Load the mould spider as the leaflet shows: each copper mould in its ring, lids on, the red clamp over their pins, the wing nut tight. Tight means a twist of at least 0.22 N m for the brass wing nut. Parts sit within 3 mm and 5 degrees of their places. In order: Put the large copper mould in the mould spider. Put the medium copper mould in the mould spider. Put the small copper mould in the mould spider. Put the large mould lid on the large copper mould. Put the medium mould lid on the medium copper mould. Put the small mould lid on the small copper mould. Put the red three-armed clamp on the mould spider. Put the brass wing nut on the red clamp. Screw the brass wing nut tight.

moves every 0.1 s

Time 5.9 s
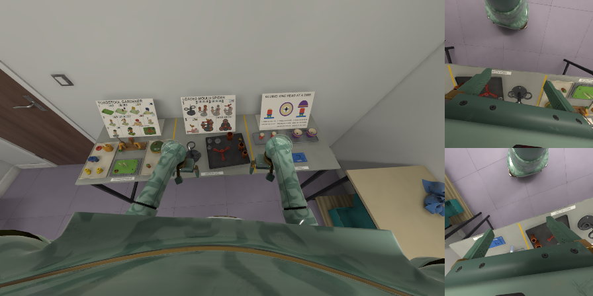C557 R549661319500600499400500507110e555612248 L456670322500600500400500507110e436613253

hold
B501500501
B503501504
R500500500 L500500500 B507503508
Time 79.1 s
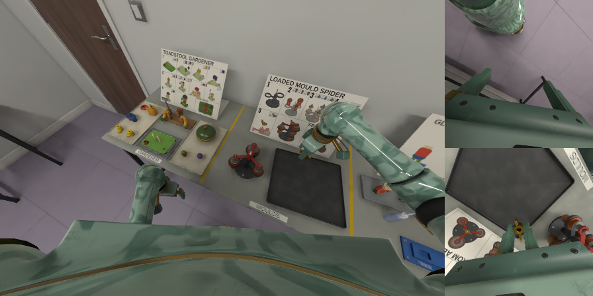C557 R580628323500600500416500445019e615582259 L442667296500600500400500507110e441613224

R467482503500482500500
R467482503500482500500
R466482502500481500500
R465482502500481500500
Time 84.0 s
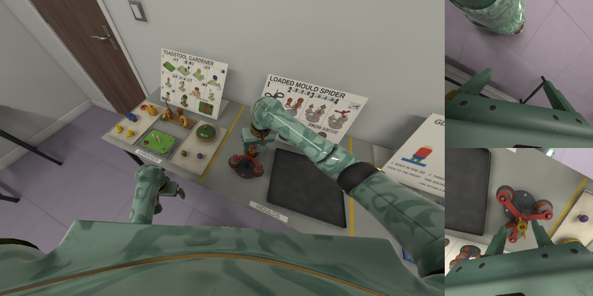C557 R533630331499600499401499486052e584587282 L442667296500600500400500507110e441613224

R506500518501496500500
R510500517500495500500
R517499511500494500500
R520499501500494500500
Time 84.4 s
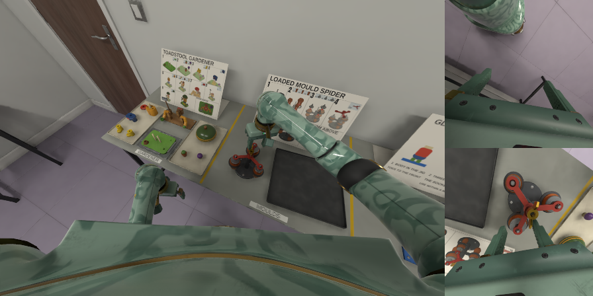C557 R538630337499600499402499478052e585586283 L443667296500600500400500507110e441613223

R520500493501495500500
R516500487500495499500
R510500483500494499500
R504501481500494500500
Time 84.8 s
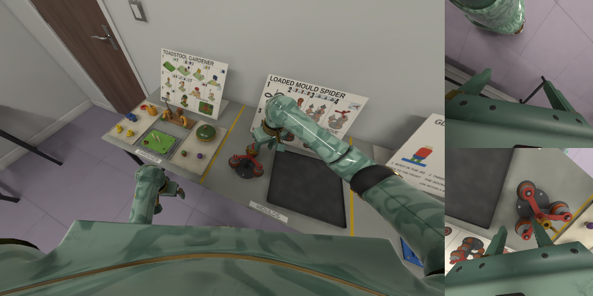C557 R543631331500600500404499471052e591586279 L442667295500600500400500507110e441613223

R498501479500494500500e506505490
R490500483499495500500e498505495
R482499489499495500500
R478500498500494500500
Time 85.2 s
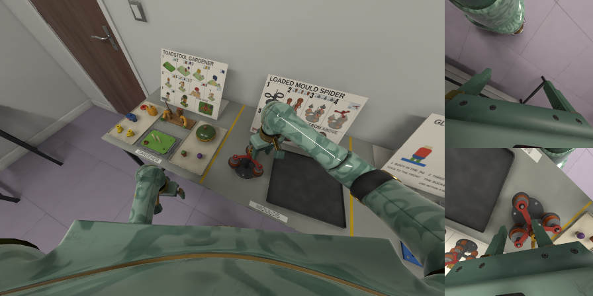C557 R538631326500600499407499464051e591588277 L442667296500600500400500507110e441613223

R478499506500494500500
R482499512500495500500
R486499517500495500500
R492500520500495500500
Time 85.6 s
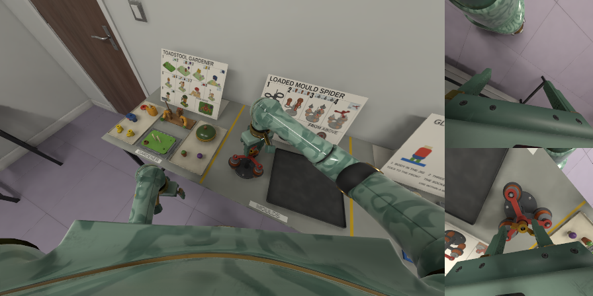C557 R532631332500600499410500456052e584588282 L442667296500600500400500507110e441613224

R498500522500495500500
R507499520501494500500
R515499516501494500500
R520500508501495500500
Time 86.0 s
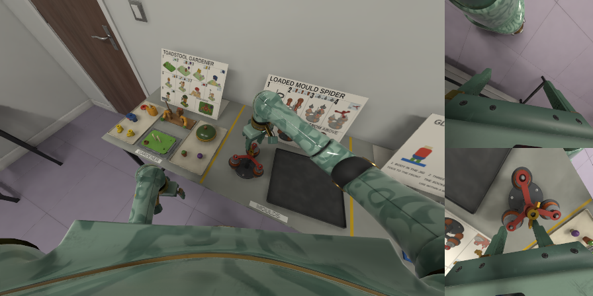C557 R535631339500600499414499449052e581586285 L442667296500600500400500507110e441613224

R521500499500495500500
R518500492500495500500
R515500487500495500500e515505488
R510500483500495500500
